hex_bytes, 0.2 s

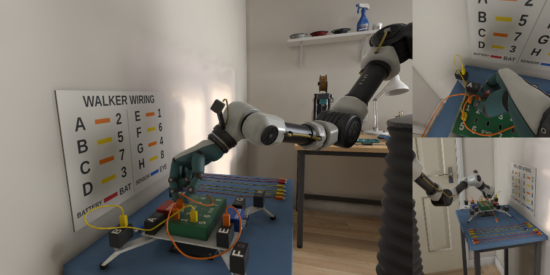R -61 208 496, -21 83 -52, -91 2 41, 2, tips 15 35 124, 16 59 125, 7 45 64, -10 43 57, -21 41 52. Base. Camera 324, -1 16 99, 100 4 0

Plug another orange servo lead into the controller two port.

7E981380D8168017CCFFF800800800800800800800800800800800800800800800800800800
